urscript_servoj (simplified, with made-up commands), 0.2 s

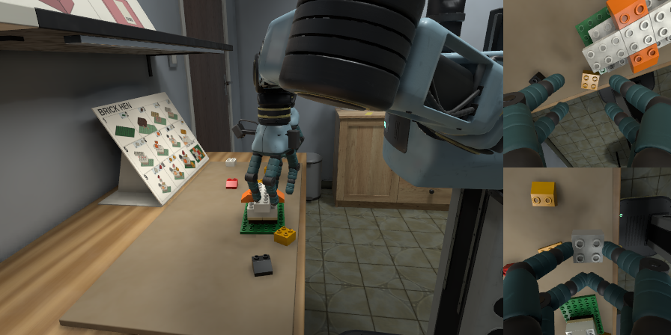R joints 119 57 -113 129 -76 82 72, 366 -182 902, -1 -1 -100, -100 7 1, 24, tips 19 -19 129, 19 21 131, -19 4 125, -19 -5 125. L joints 115 48 -105 128 -75 84 -35, 358 136 918, 1 3 -100, -38 -92 -3, 46, tips 18 31 131, 19 -32 131, -19 -30 131, -19 29 131. Torso joints 598. Base. Camera 285 691 1157, 19 -93 -32, -98 -19 -4
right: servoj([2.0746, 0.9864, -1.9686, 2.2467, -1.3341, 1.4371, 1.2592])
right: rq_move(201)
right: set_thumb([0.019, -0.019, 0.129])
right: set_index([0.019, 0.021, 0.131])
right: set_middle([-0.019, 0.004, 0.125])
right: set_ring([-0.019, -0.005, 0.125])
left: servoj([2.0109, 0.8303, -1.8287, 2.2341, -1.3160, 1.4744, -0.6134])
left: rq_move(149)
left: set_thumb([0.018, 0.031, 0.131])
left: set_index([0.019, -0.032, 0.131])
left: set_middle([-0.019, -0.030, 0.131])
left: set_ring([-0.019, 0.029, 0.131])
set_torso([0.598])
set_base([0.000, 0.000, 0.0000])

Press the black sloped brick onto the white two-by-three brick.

right: servoj([2.0603, 0.7033, -1.9005, 2.1049, -1.2267, 1.3959, 1.3160])
right: rq_move(235)
right: set_thumb([0.019, 0.021, 0.102])
right: set_index([0.019, -0.034, 0.077])
right: set_middle([-0.019, -0.033, 0.086])
right: set_ring([-0.019, 0.033, 0.086])
left: servoj([2.0005, 1.0602, -1.8605, 2.2831, -1.3759, 1.5144, -1.2578])
left: rq_move(150)
left: set_thumb([0.018, 0.031, 0.130])
left: set_index([0.019, -0.031, 0.131])
left: set_ring([-0.019, 0.031, 0.131])
set_base([0.000, 0.000, -0.0002])
